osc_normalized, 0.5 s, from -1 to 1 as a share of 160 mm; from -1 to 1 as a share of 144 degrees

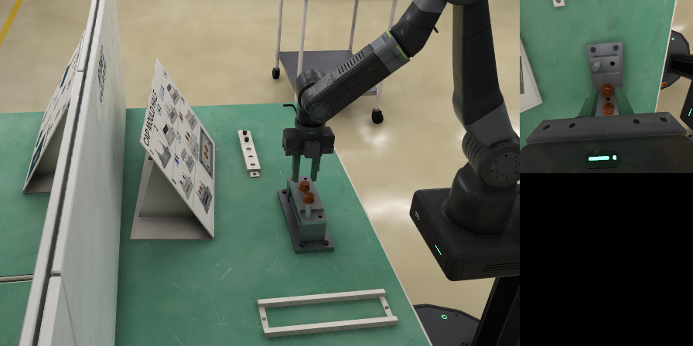R 464 -107 116, 0 0 -100, -100 0 0, 33. Base. Camera 797 1026 917, -16 -81 -56, -99 17 4

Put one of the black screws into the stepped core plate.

[0.163, -0.630, 0.027, 0.002, 0.000, 0.062, 0.59, 0.000, 0.000, 0.000]
